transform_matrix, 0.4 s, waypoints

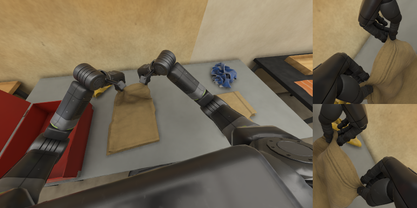R 514 -66 171, 14 0 -99, 82 56 12, 0, tips 18 40 123, 22 55 127, 3 48 126, -13 47 121, -28 49 109. L 502 64 171, 14 0 -99, -85 51 -12, 2, tips 16 -34 124, 22 -52 126, 4 -49 126, -13 -48 122, -27 -49 109. Base. Head -14 54. Camera 74 -18 596, 54 -14 -83, -25 -97 1
right matrix: -0.555 0.820 0.139 0.514 0.829 0.560 0.001 -0.066 -0.077 0.116 -0.990 0.171; gripper: 0.000; thumb: 0.018 0.040 0.123; index: 0.022 0.055 0.127; middle: 0.003 0.048 0.126; ring: -0.013 0.047 0.121; little: -0.028 0.049 0.109
left matrix: -0.507 -0.851 0.136 0.502 -0.859 0.511 -0.005 0.064 -0.066 -0.119 -0.991 0.171; gripper: 0.002; thumb: 0.016 -0.034 0.124; index: 0.022 -0.052 0.126; middle: 0.004 -0.049 0.126; ring: -0.013 -0.048 0.122; little: -0.027 -0.049 0.109
base: 0.000 0.000 0.000
head: -0.249 0.950

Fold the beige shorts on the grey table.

right matrix: -0.555 0.820 0.140 0.512 0.828 0.561 -0.001 -0.066 -0.079 0.116 -0.990 0.171; thumb: 0.021 0.076 0.102; index: 0.018 0.026 0.113; middle: 0.006 0.035 0.118; ring: -0.012 0.048 0.121
left matrix: -0.508 -0.851 0.135 0.500 -0.859 0.512 -0.003 0.064 -0.066 -0.118 -0.991 0.172; gripper: 0.000; thumb: 0.021 -0.076 0.102; index: 0.018 -0.025 0.112; middle: 0.005 -0.036 0.119; ring: -0.012 -0.047 0.121
